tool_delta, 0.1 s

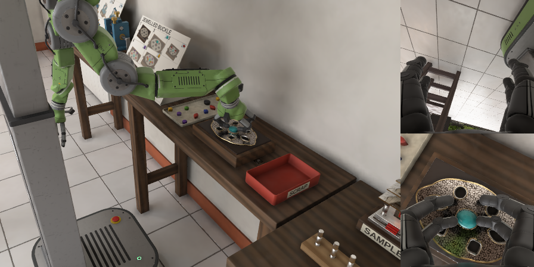R 146 636 1078, 24 85 47, 90 -1 -44, 36, tips 18 -27 131, 18 25 130, -18 21 128, -18 -23 128. L -652 887 1360, -33 94 -12, 73 17 -67, 126, tips 18 74 147, 18 -74 147, -18 -74 147, -18 74 147. Base. Camera 1478, 2 53 85, 100 -3 0

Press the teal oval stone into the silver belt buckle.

R498498501501500500505t500497500i500503500m500486492r500519491 L501501499500500500500r500500500 B500500500
